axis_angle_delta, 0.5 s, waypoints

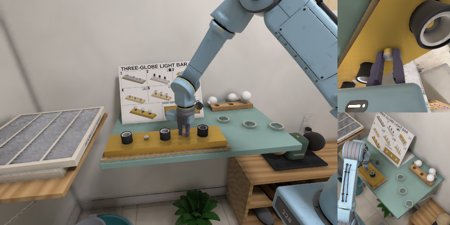R 388 -366 54, 0 1 -100, -84 55 0, 18. Camera 477 218 432, -4 -90 -43, -100 7 -6

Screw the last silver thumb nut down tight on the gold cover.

position: 0.8 0.4 0.0; rotation: 0.01 0.01 -1.00 68.7; gripper: 0.0
